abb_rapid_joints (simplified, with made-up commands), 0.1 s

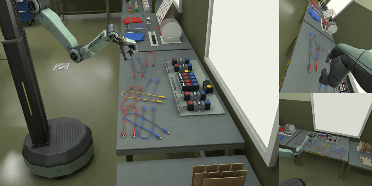R joints 41 37 93 44 -109 -72, 616 -290 160, 21 -11 -97, 65 75 6, 15, tips 22 32 128, 23 80 130, 8 52 89, -14 49 80. Torso joints 601. Base. Camera 300 -1978 906, 18 84 -51, 97 -23 -4
MoveAbsJ [41.4,36.7,92.9,43.5,-109.5,-72.0], v10, fine, tool0;
g_MoveTo 14.7;
Set_thumb [22.3,32.2,128.3];
Set_index [23.1,79.7,130.4];
Set_middle [7.8,52.5,89.2];
Set_ring [-13.5,48.6,79.8];
Set_torso [600.7];
Set_base [0.0,0.0,0.0];

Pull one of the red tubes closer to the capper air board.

MoveAbsJ [36.1,36.5,90.2,43.3,-108.8,-75.7], v400, fine, tool0;
g_MoveTo 15.1;
Set_thumb [22.2,32.3,128.3];
Set_index [22.6,80.1,130.5];
Set_middle [7.8,52.1,89.4];
Set_ring [-13.5,48.6,80.2];
